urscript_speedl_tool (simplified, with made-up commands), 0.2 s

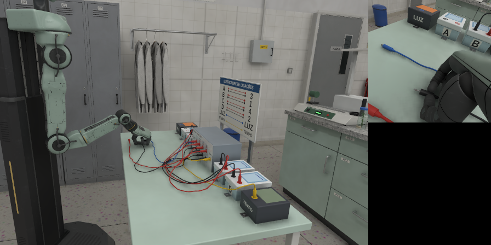R -247 531 1456, -13 93 33, 93 0 36, 0, tips 22 42 128, 25 67 130, 8 52 81, -13 49 72. Base. Camera 528, 1 25 97, 100 -3 0

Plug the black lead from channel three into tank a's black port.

speedl(in_tool([0.014, 0.004, -0.039, 0.00, 0.00, 0.00]), a=5)
rq_move(254)
set_thumb([0.004, 0.020, -0.010])
set_index([0.001, -0.017, -0.005])
set_middle([0.000, 0.000, 0.000])
set_ring([0.000, 0.006, -0.004])
set_base([0.000, 0.000, 0.00])
